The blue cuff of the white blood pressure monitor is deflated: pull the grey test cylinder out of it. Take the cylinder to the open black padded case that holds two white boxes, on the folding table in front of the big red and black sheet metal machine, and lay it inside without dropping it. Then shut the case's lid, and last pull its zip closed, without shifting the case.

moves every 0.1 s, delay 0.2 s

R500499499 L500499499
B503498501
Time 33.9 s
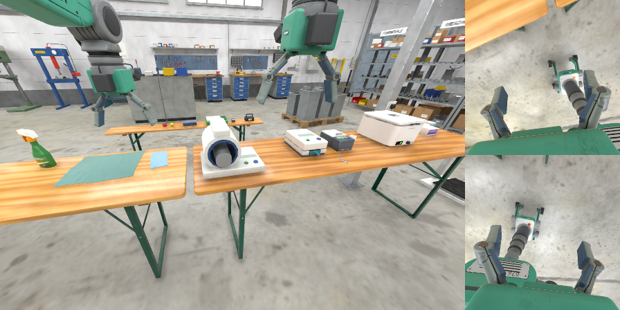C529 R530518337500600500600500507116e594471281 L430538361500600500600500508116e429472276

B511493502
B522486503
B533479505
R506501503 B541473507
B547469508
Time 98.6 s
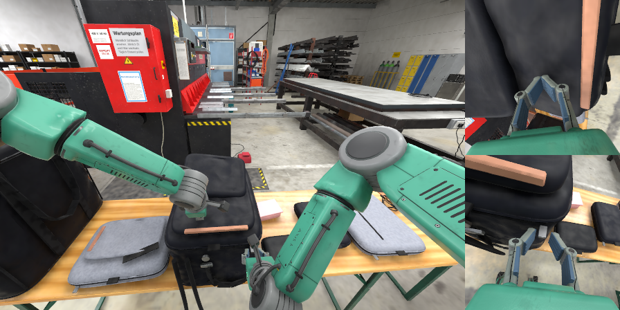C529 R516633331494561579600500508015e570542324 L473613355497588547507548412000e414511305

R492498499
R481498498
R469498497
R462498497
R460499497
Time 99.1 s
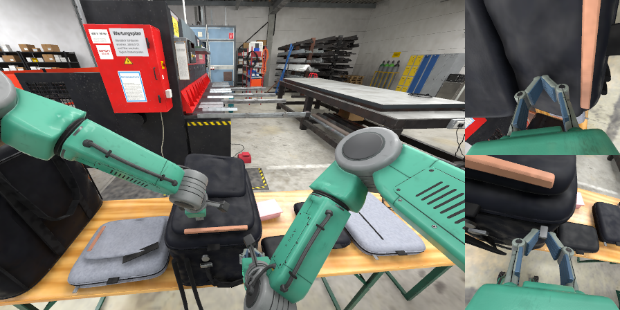C529 R512633331494562579600500507014e567543324 L473613355496588547507548412000e414511305

R459499497
R460499497e472509494
R460499497e473509493
R460499497e473509492
R460499497e474510491
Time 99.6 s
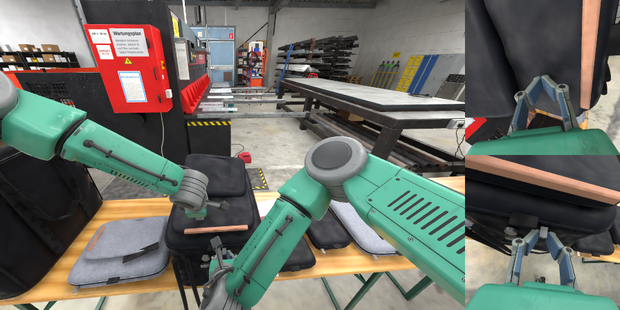C529 R491633329495562579600500507014e550547322 L473613355497588548507548412000e414512306

R460499497
R460499497
R461499497
R464499498
R473499498
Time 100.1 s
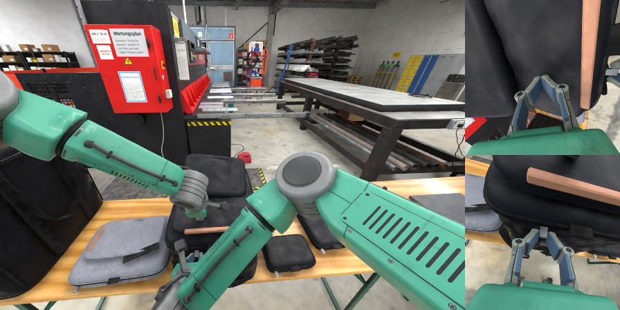C529 R469633328495562579600499507014e535552316 L473613355497588548507548412000e414512306

R484499499e490506494
R489499500e496506497
R490499500
R494499500
hold
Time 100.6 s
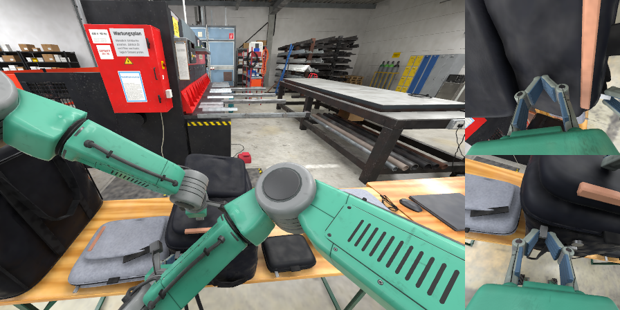C529 R456633327495562579600499507014e526555311 L473613355497588548507548412000e414512306

hold
R500499500500499501536
R501499500 L500500498
L500487498
R501498499 L500470497499500500540e493485492
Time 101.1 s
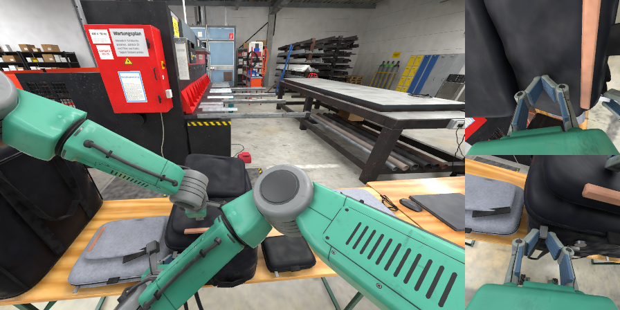C529 R455633327495562579600500507014e525555310 L473613355497588548507548412000e414512306

R502492491 L501456496500500500540e490478488
R504485482 L501451494500500500540e490475485
R508483479 L502449493500500501540e491475484
R513484481 L503453492500500501540
R519485484 L502471495500500500540
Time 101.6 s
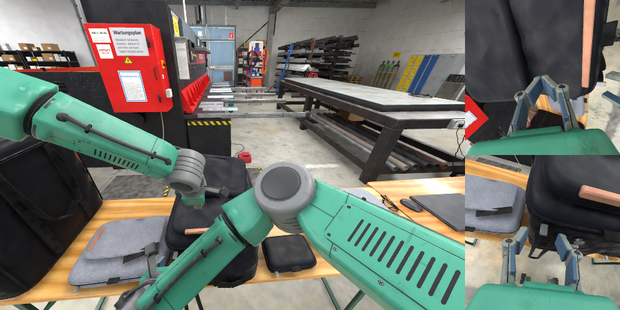C529 R456630323494562579600500508050e526553310 L473597354497588547507547412000e411502300

R522488487 L502489498500500500540
R515493492 L501499500500500500540
R506497497 L501499500500500500540
L501499499500500500531
hold
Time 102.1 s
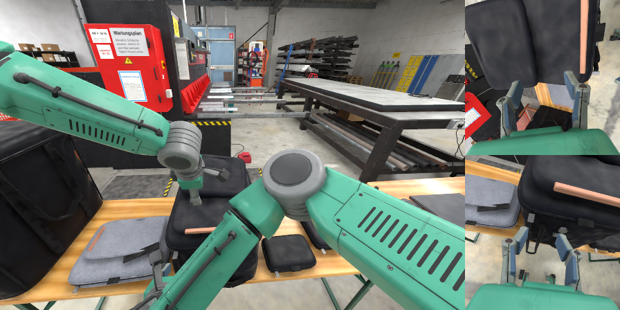C529 R464624315493562578600500508050e529548313 L474584352497588547507547412085e409495295

hold
L501499499
R502499500 L502499500
R503499500 L503499500
hold
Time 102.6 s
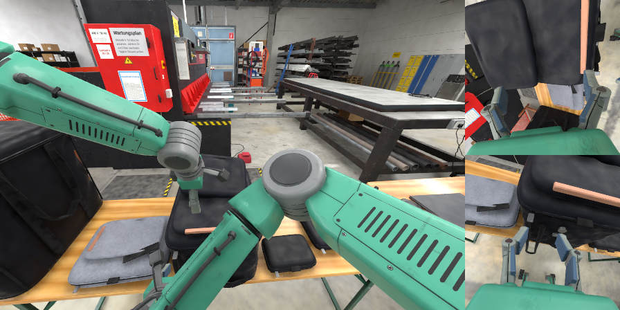C529 R464624315494562579600500508050e529548312 L474584352497588547507547412116e409495295

hold
hold
hold
L501498499
hold
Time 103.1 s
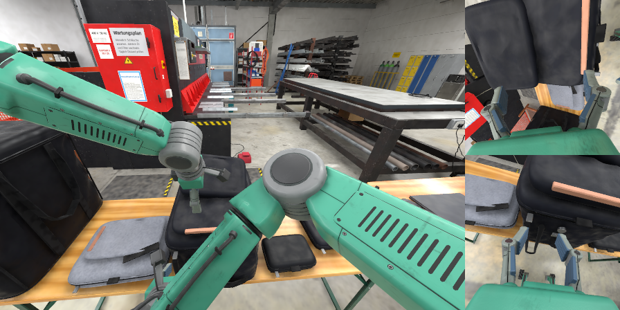C529 R464624316494562579600500508050e529548313 L474584352497588547507547412116e409495295

hold
hold
hold
hold
hold
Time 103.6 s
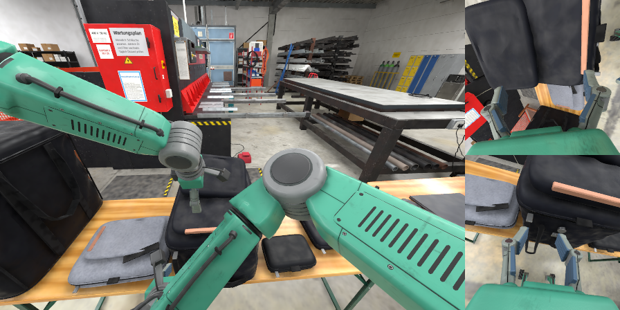C529 R464624316494562579600500508050e529548313 L474584353497588547507547412116e409495295

done
